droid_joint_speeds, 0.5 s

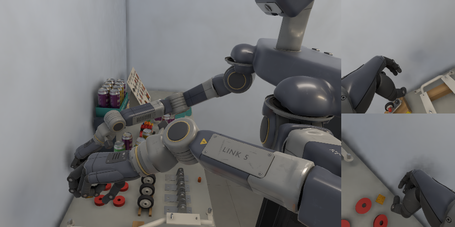R joints 25 56 -76 61 41 -48 23, 649 -108 943, 2 1 -100, 96 27 2, 11, tips 17 28 106, 17 65 108, 6 43 74, -10 40 66, -21 39 60. L joints 81 99 -93 126 41 -48 70, 493 270 1192, 37 0 -93, -93 0 -37, 41, tips 15 -19 124, 24 -75 126, 7 -75 126, -10 -40 66, -21 -39 60. Torso joints 716. Base. Camera 350 659 1568, -2 -91 -42, -100 -1 6

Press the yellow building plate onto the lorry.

[-0.19, -0.12, -0.02, -0.45, 0.06, 0.35, -0.15, 0.88, 0.000, 0.000, 0.000, 0.000, 0.000, 0.000, 0.000, 0.000, 0.000, 0.000, 0.000, 0.000, 0.000, 0.000, 0.000, 0.00, 0.00, 0.00, 0.00, 0.00, 0.00, 0.00, 0.56, 0.000, 0.000, 0.000, 0.000, 0.000, 0.000, 0.000, 0.000, 0.000, 0.000, 0.000, 0.000, 0.000, 0.000, 0.000, -0.001, 0.000, 0.000, 0.000]
